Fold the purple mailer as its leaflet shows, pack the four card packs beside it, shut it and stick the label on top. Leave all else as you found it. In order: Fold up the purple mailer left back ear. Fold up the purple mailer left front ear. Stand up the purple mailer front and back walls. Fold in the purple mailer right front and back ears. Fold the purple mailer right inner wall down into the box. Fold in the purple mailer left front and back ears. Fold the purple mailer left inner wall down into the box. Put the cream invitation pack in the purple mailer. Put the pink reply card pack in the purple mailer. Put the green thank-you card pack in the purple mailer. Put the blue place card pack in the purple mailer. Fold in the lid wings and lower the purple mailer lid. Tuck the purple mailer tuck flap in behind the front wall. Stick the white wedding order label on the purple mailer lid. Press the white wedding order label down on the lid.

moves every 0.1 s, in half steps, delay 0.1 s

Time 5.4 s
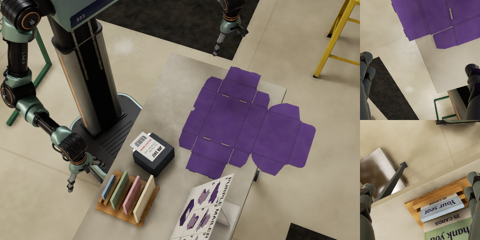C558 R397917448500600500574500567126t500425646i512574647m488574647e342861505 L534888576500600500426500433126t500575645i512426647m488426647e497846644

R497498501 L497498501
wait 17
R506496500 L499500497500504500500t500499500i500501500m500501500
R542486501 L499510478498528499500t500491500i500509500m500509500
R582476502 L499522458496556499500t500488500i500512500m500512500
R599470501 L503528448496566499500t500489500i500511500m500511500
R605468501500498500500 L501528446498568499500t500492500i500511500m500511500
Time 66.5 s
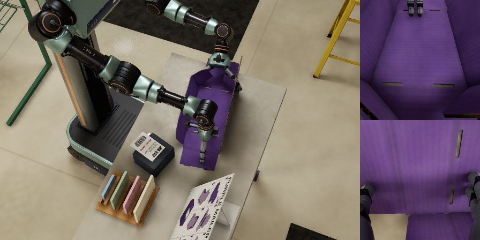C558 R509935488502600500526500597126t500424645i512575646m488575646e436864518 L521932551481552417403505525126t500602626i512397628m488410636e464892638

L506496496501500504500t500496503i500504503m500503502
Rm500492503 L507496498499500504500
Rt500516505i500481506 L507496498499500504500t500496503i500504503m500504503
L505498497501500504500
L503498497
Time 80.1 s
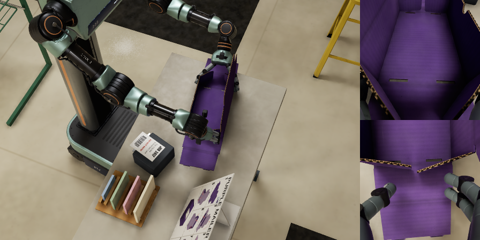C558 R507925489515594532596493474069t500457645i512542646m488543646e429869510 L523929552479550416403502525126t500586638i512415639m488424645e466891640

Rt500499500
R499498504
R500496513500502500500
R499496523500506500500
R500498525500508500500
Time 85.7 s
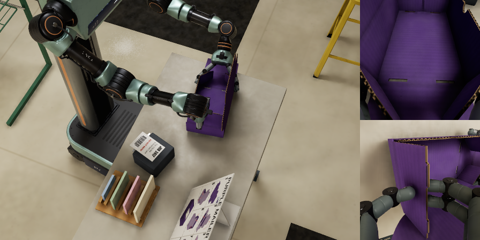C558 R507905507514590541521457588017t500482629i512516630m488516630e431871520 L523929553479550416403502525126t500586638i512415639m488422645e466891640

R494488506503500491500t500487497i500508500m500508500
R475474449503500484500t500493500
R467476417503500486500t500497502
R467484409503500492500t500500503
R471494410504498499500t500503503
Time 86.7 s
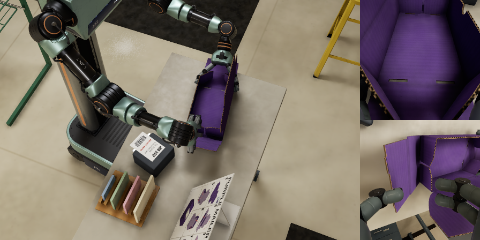C558 R497901476521586547516450585038t500471629i512527630m488527630e422865495 L523929552479550416403502526126t500586638i512415639m488423645e466891640

hold
hold
hold
hold
R489522463495502503500
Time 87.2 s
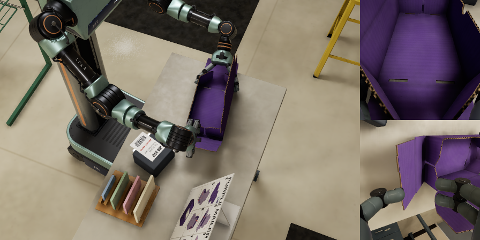C558 R497902475521586547516450585038t500472629i512527630m488527630e422865496 L523929552479550416403502526126t500586638i512415639m488423645e466891640

R478546427491502508500
R476560420489502509500
R482566435489502507500
R494560485494502506500
R507544536498500506500
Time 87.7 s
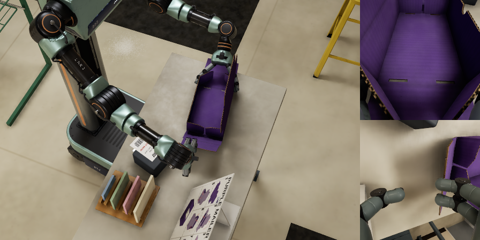C558 R492916459516590540520457588038t500472629i512527630m488527630e424857489 L523929552479550416403502526126t500586638i512415639m488423645e466891640

R515508575499500504500
R521474589499500502500
R522480598503500503500
R521496596505500504500i500505504
R519500589515500505500i500504503
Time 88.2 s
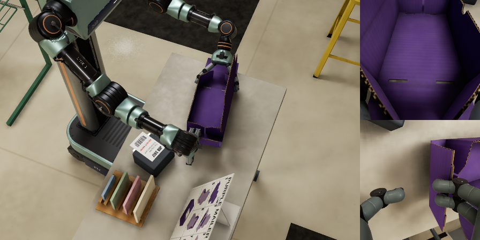C558 R498916479513590541522457587037t500472629i512525629m488527630e425867502 L523929553479550416403502526126t500586638i512415639m488423645e466891640

R516500579525500506500i500503502
R514506566524500504500i500501501
R512514553518500497500
R508518545509502497500
R508520540
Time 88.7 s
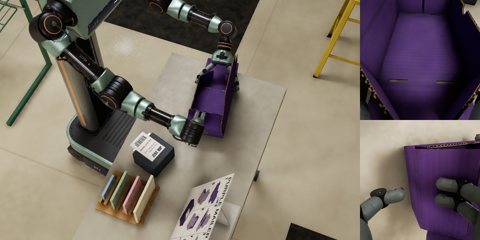C558 R502918498512582557523442578038t500472629i512528631m488527630e427868507 L523929553479550416403502526126t500586638i512415639m488423645e466891640

R506524534489500503500i500499500
R505526529477498505500
R504530520475498506500i500500501m500500501
R501532511477500507500
R499530502477500507500m500500502
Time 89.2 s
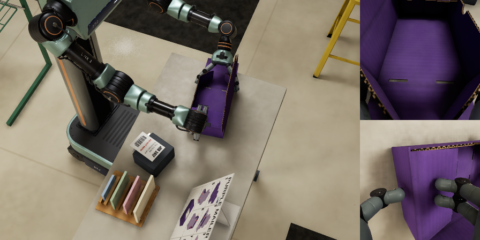C558 R504925505509589545524454586038t500472629i512527631m488526629e429871516 L523929553479550416403502526126t500586638i512415639m488423645e466891640

R496530499477500507500m500500502
R496530499473498510500
R497526501473498512500i500499500
R497522501476498515500
R498520499482500515500m500498500
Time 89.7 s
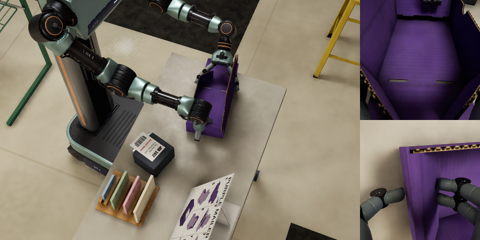C558 R504932505500597524526477594039t500472629i512527631m488528631e432871523 L523929553479550416403502526126t500586638i512415639m488423645e466891640

R498512499489500509500
Ri500499499m500498500
hold
hold
R496500494t500505501i500495500
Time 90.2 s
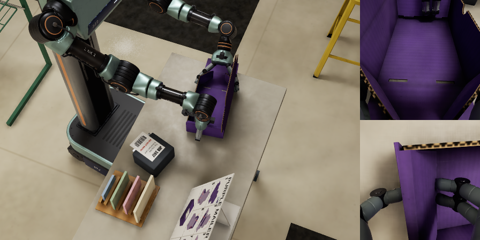C558 R504935505494598517527485595038t500472629i512526631m488527631e433869524 L523929553479550416403502526126t500586638i512415639m488423645e466891640

R495500490t500505500m500499499
R496498488t500504500i500500499
R495498490502500501500t500503500i500501499
R494498492506500500500
R496496492511500497500t500502500
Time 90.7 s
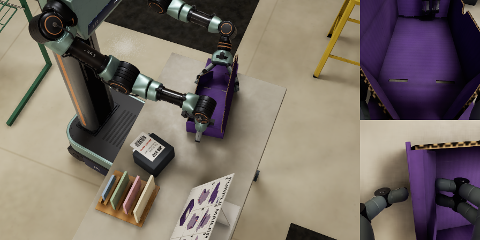C558 R503935503494598518527484595033t500477629i512526631m488527631e433869523 L523929552479550416403502525126t500586638i512415639m488423645e466891640

R496496494514500496500t500502500m500499500
R497496495516500495500t500502500
R497494495521500494500i500499500m500499500
R497494497523500493500t500501500
R497494497523500493500t500501500i500499500
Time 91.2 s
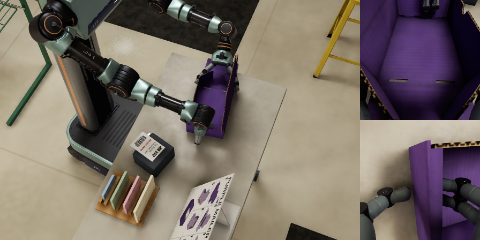C558 R503935502497595531526471592031t500480630i512527631m488528631e433867517 L523929552479550416403502525126t500586638i512415639m488423645e466891640

R497494497522500492500
R497494497522500492500t500496500i500499499m500499499
R497494497523500493500t500500498i500495498m500495498
R498494499521500494500t500507495i500490496m500490496
R499494497515500494500t500514492i500485494m500485494
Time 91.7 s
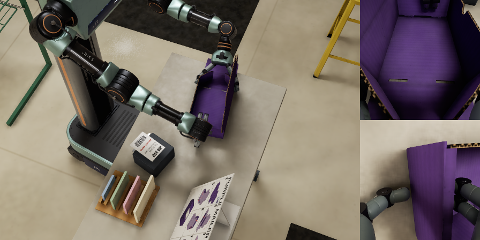C558 R503934502502586550524451584032t500479629i512528631m488528631e434862509 L523929552479550416403502525126t500586638i512415639m488423645e466891640

R496494499507500498500t500513493i500486494m500487494
Rt500509496i500489495m500489496
Rt500507499i500491497
R497496503501500498500t500507499i500490497m500492498
Rt500509498i500488496m500490497
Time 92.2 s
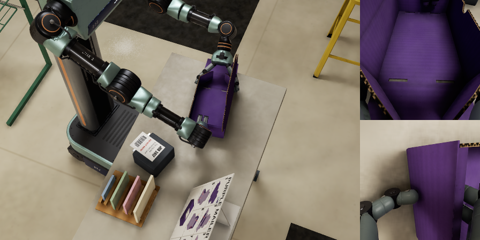C558 R503934501504583556523445580011t500490624i512518628m488517628e436857505 L523929552479550416403502525126t500586638i512415639m488423645e466891640

Rt500510496i500487494m500488495
Rt500511495i500487493m500488494
Ri500486493m500487494 Lt500490505m500520506
R497496503499500497500t500509496i500489494m500490495 Lt500495503m500510504
R495496503491500495500t500507498i500491495m500492496 Lt500499500m500500501
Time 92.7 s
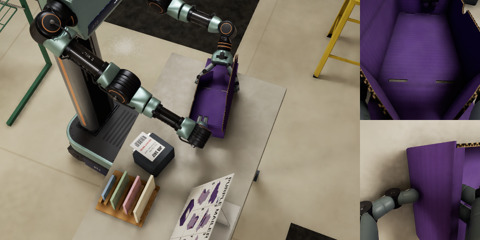C558 R504934501505583555523446581010t500490626i512517630m488516630e435859506 L523929552479550416403502525126t500587638i512415639m488422645e466891640

R492496504485502495500t500506498i500492496m500493496 Lt500501499i500498499m500499499
R494496504483502494500t500505499i500493497m500494497 Lt500503498i500497498m500498499
R497498503482502492500t500504499i500494497m500495497 Lt500504497i500495496m500498498
R497500501478502490500m500496498 Lt500508493i500491494m500489492
R495500503478502490500i500496498 Lt500514488i500486491m500477484
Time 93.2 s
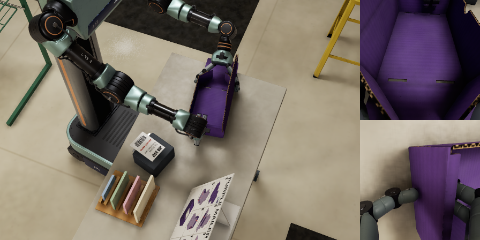C558 R503934501511592539522460589009t500489627i512516629m488515630e426873516 L523930553479550416403501525126t500592634i512409636m488416641e466891640

R495498503478502490500t500505498i500495499m500496498 Lt500513488m500478484
R495498503479502493500i500496499 Lt500506495m500488491
R497498501487502496500
Ri500496499m500496498
hold
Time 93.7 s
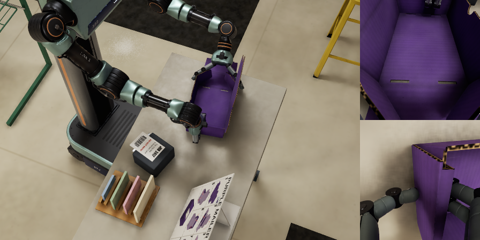C558 R503934501516596525522472594007t500490628i512515629m488515630e422879524 L523930553478550416403501526126t500602625i512399630m488398629e466891640

hold
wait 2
L495496503
L492496504
hold
hold
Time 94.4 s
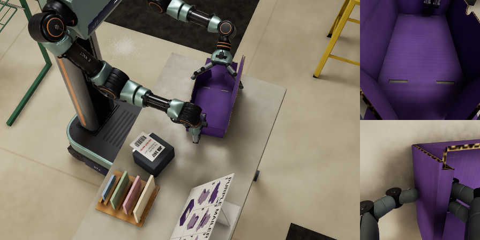C558 R503934501516596525522472594007t500490628i512515629m488515630e423879524 L522929553479550416403501526126t500602625i512399630m488398629e465891641

L499496508
L512484546505498497500
Rt500505497i500497500 L523470588510498495500
L519452601520500492500
L509440592525500487500
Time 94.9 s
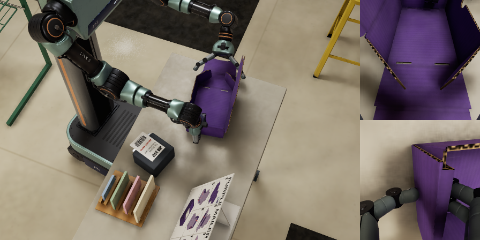C558 R503934501516596525522472594007t500490628i512515630m488515630e423879524 L526923569481558420403503525126t500602625i512399630m488398629e468889655

L501458553518500491500
hold
hold
L499498497
Lm500500501
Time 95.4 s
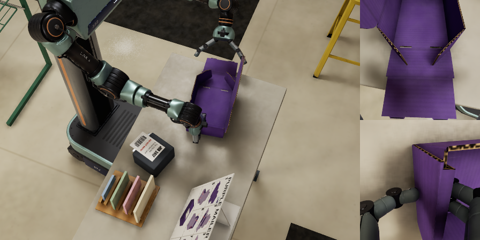C558 R503934501516596525522472594007t500491628i512515630m488515630e423879524 L527919575484564425403505525126t500602625i512399630m488398629e469886662

Lt500496504i500502502m500504503
Lt500488511i500511509m500513510
L498498499t500479516i500521514m500522514
Lt500478516i500524514m500523514
Lt500484510i500517509m500517509
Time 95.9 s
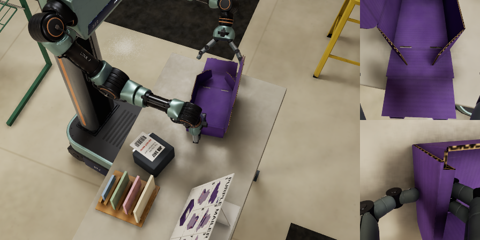C558 R503934501516596525522472594007t500491628i512515630m488515630e423879524 L527918575484564425403505525126t500587638i512413640m488413640e469886662

hold
Lm500504502
hold
Rt500505496m500496499 L496494499499502496500t500495500i500506500m500505500
L492478499494516479500t500488500i500513500m500512500
L486462497490532461500t500489500i500512500m500512500
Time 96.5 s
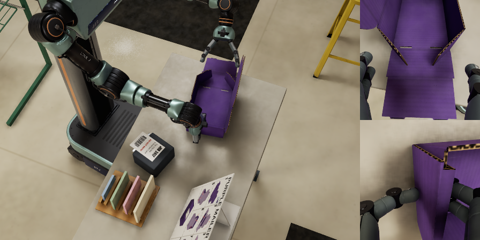C558 R503934501516596525522472594007t500491627i512515630m488515630e423879524 L526918575484564425404508527126t500572646i512430647m488429647e469886663

L483456494488538454500t500490500i500512500m500511500
L484456492486538453500t500493500i500512500m500511500
L487460487487536451500t500494500i500512500m500511500
L491464482487534451500t500495500i500512500m500511500
L493466477486534449500t500494499i500505500m500510499
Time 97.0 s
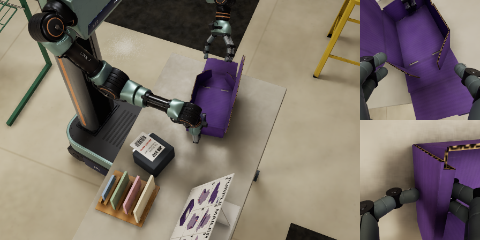C558 R503934501516595525522472594007t500491627i512515631m488515630e423879524 L523907573486562423432551553092t500558646i512449647m488448647e469885665

L495468471484532446500t500492500i500505500m500505500
L496474469486530449500t500491500m500504500
L496476467486530449500t500501500i500502500
L498474468484530446500t500499500i500505500m500506500
L498476470486526449500t500497500i500501500m500501500
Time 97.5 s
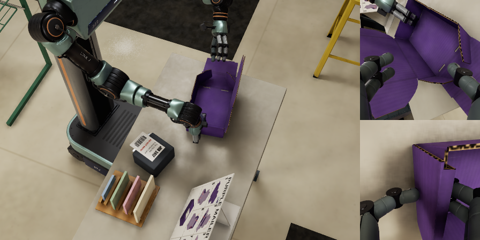C558 R503934501516596525522472594007t500491627i512515631m488515630e423879524 L523899565491556418483581557078t500550646i512455647m488456647e467888659

L498486480491516470500t500494500
L498494493497506489500t500497500i500502500m500501500
Lt500494499i500505499m500505499
Lt500499500i500501500m500500499
Lt500500499i500497500m500497500
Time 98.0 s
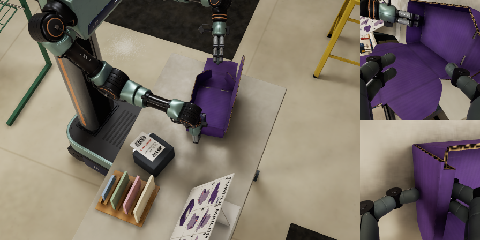C558 R503934501516595525522472594007t500491627i512515631m488515630e423879524 L523897561494553415505585553067t500544645i512460646m488460646e466889657

hold
R500498500 L500498500
R504498499 L504498499i500499500 B498499500
R511498499 L509498499 B495497500
R515498501 L513498500 B492495500
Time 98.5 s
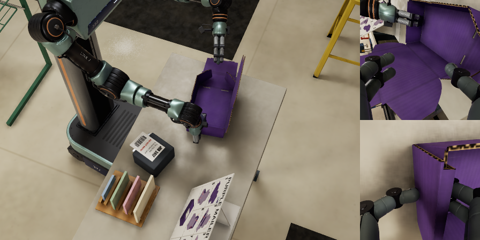C558 R504934501516596525522472594007t500491627i512515631m488515630e423878523 L524897561494553416504585553072t500545645i512457646m488457646e466888657

R517498499 L517496499 B490494500
R520498498 L520496498 B489494500
R524498498 L524498498 B488494500
R526498498 L528498499 B488493500
R525498500 L526498498 B488493500
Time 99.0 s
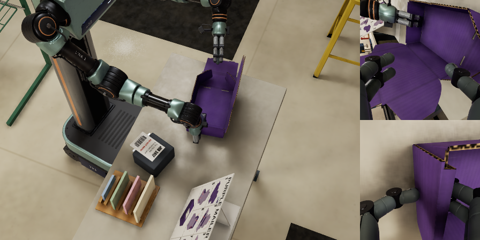C558 R503934501516596525522472594007t500491627i512515631m488515630e422872521 L523897561494553416504585553072t500545645i512457646m488457646e464887655

R522498499 L522498499 B489493500
R520498498 L520498498 B490494500
R515498499 L515498499 B492496500
R509498499 L511498499 B494497500
R506498502 L506498500
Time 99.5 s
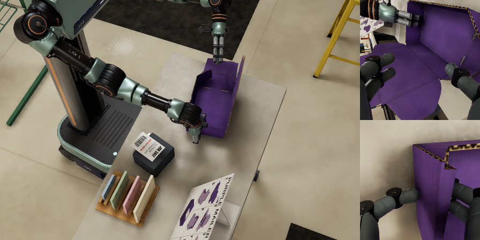C558 R503934501516595525522472593007t500491627i512515631m488515630e421865518 L523897561494553416505585553072t500545645i512457646m488457646e462886653

hold
hold
R498498499
hold
hold
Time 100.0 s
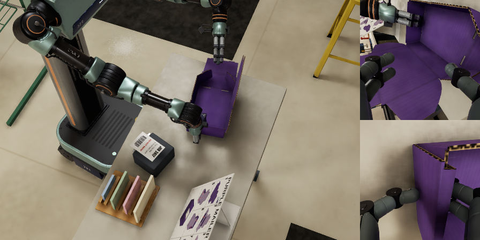C558 R503934501516595525522472594007t500491627i512515631m488515630e421865518 L523897561494553415504585553072t500545645i512457646m488457646e462885652

L492498455494502500500
Ri500497500 L488498410487504502500
L487498392485504501500
L487498392485504501500
Ri500497499m500497499 L486498396485504501500
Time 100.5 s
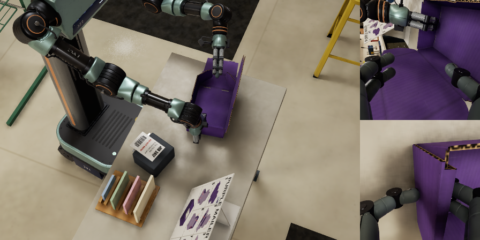C558 R503934501516595525522472594007t500491627i512515631m488515630e421865518 L521897540490544411505590543072t500545645i512457646m488457646e460887633

L486498396484504499500
Rt500504497 L486498398484504497500
L484500398484504497500
L487506401489502496500
L491512402492502497500
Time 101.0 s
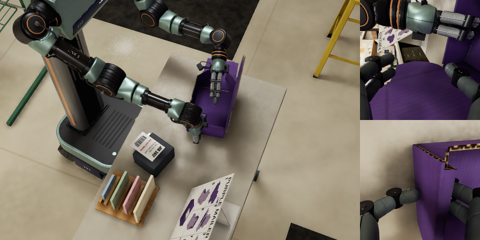C558 R503934501516595525522472594007t500491627i512515631m488515630e421865518 L517898511487531406508595530072t500545645i512457646m488457646e459882611

L493518407
L495524420
L496528450500498500500
L497530484
L497526503
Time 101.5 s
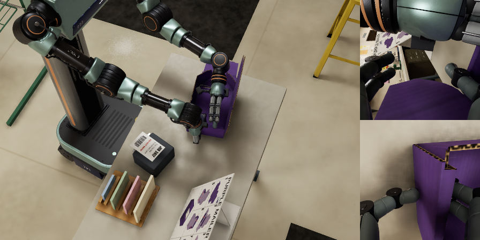C558 R503934501516595525522472594007t500491627i512515631m488515630e421865518 L516905493486529405508596528072t500545645i512457646m488457646e463873599

L497520508
L496518507
L494524506t500503501
L492528506t500506501
L492530506t500511501
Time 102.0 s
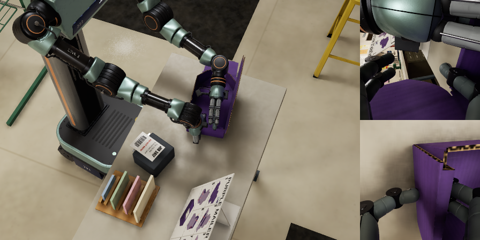C558 R503934501516596525522472594007t500491627i512515631m488515630e421865518 L516909494487529405509596528060t500533644i512457646m488457646e464873599

L492526506t500516501
Lt500520501
Lt500524501
L491522503t500527500
Lt500530500
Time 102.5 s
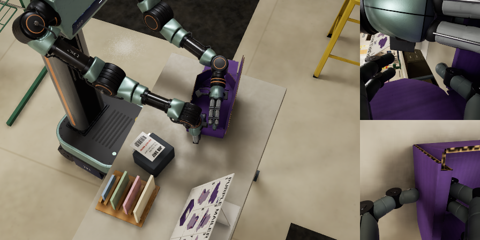C558 R503934501517596525522472594007t500491627i512515631m488515631e421864518 L516909494487529405509596528058t500531644i512457646m488457646e464873599

Lt500532499
Lt500533499
L492528506t500535498
L491532508t500535497
Ri500497498 L491536508t500537496
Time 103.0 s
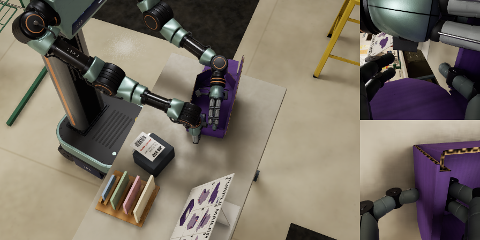C558 R503934501517596525522472594007t500491627i512515631m488515631e422864518 L516908494487529405509596528063t500536645i512457646m488457646e465872599

Rt500504498 L491538508t500538495
L491540508t500539495
Lt500541494
Rt500505497
Lt500542494
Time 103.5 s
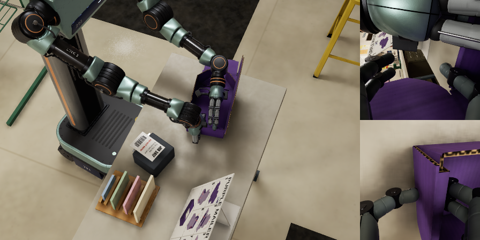C558 R503934501517596524522472594007t500490627i512514631m488515631e422864518 L516908494488529405510596528065t500538645i512457646m488457646e465872598

Lt500541493
L491540509t500542493
hold
hold
Rt500503498m500498499
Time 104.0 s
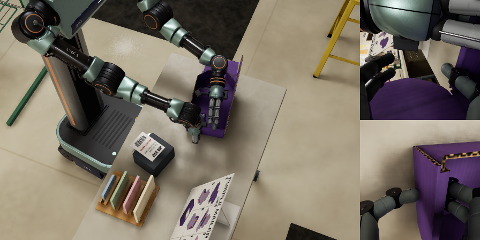C558 R503933501517596524522472594007t500490627i512515631m488515631e422864518 L516908494488529405510596527066t500539644i512457646m488457646e465872599

Rt500502500i500498499m500499500
Rt500501500i500499499
hold
R502500501t500501500m500499499 Lt500542493
Ri500499499
Rt500501500
hold
Rt500501500 Lt500543492i500499500m500499500
Rt500503498i500498499m500498499 L494528506503500505500t500549490i500493500m500493500
Rt500506496i500496498m500496498 L496502505502500507500
Rt500507495i500495497m500495497 L497484503502502507500
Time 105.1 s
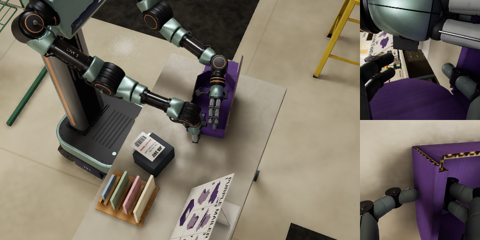C558 R503933501517595525522472594008t500490628i512515631m488515631e422864518 L516906494487529405509596528077t500547645i512453646m488453646e464873599

Rt500507496 L501472504502502507500
Rt500506497 L504466527502500507500t500527490
Ri500494498m500493497 L504464558t500515493i500499500
L504472590505498504500t500505497
Rt500505497 L501478610509494509500t500482506
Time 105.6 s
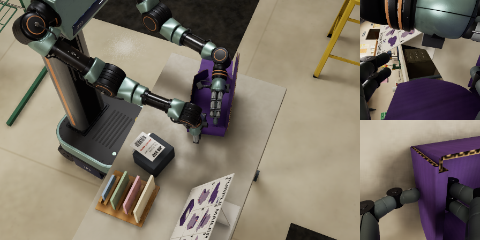C558 R503934501516595525521472594007t500491627i512515631m488516631e421865518 L517898498486529405505596529116t500583637i512450646m488450646e462876602

L496488619520488517500t500473508
L491494621530480525500t500475506
L490496623538474532500t500485503
L491498621541472535500
R497500501 L495504610541468535500
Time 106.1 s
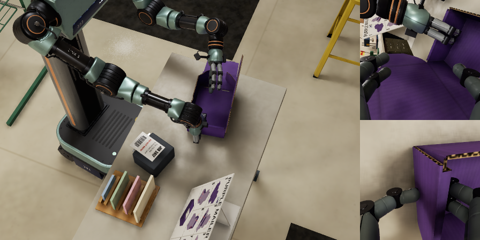C558 R503934501516596525522472594007t500491627i512515631m488515631e421865518 L517895533494551414479583551088t500554645i512449646m488450646e456888626

L502512596540464537500
L507516578538460538500t500499500
L511520569538458538500
L513522561536456537500
L516524554536456537500
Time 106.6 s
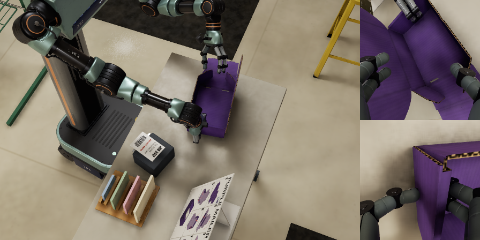C558 R503934501516596525522472594007t500491627i512515631m488515631e421865518 L518900557498577436434547559086t500552645i512449646m488450646e460888634

L518526553536456537500
L516524552535456535500
L510518539525468525500
L504506518511486512500
hold
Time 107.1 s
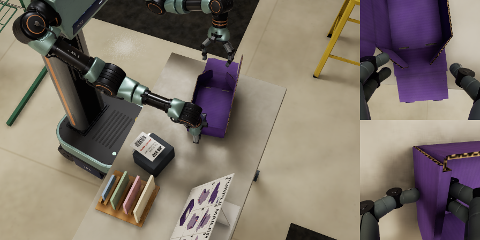C558 R503934501516596525522472594007t500491627i512515631m488515630e421865518 L523907570492591458408509538086t500552645i512449646m488450646e465885633

hold
R497502501 L498498499501500498500
hold
hold
hold
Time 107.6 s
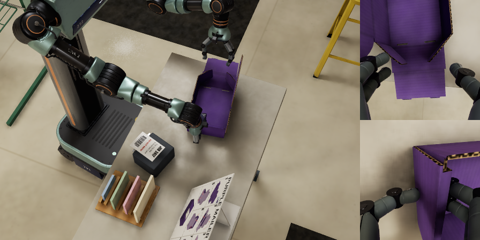C558 R503934501516596525522472594007t500491627i512515631m488515630e421865518 L523907570492591459408509537086t500552645i512449646m488450646e465885633

hold
hold
hold
L498498499
hold
hold
hold
hold
hold
hold
hold
hold
hold
hold
hold
hold
hold
hold
hold
hold
R497504501
hold
hold
hold
hold
hold
hold
hold
hold
hold
hold
hold
hold
R497504503
hold
hold
hold
hold
hold
hold
hold
hold
hold
hold
hold
hold
hold
hold
hold
hold
R497506503
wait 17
R497506503
hold
hold
hold
hold
hold
hold
hold
hold
hold
hold
R499508504
R497508503t500504499i500494497
R496506499497500501500
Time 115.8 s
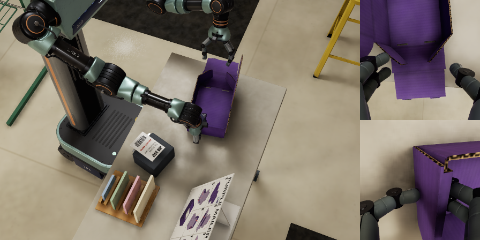C558 R503934501517596525522472594007t500491626i512515631m488515630e422864518 L523906570492591459408509537086t500552645i512449646m488450646e465885633

R496506494495500503500
R493506489495500503500
R492506487493500502500
R492506485493500502500
R492506487495500503500
